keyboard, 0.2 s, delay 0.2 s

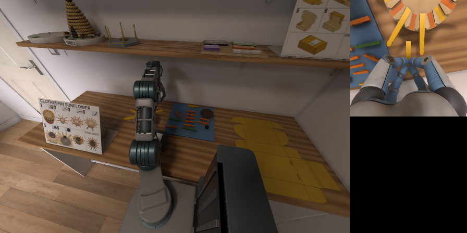R -130 546 743, 0 100 0, -33 0 94, 8, tips 0 -14 157, 13 0 158, 0 13 158, -14 0 157. Base. Head -78 44. Camera 675, 0 69 72, 100 0 0

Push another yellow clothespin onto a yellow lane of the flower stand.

> a39 r2 s4 q16 x8
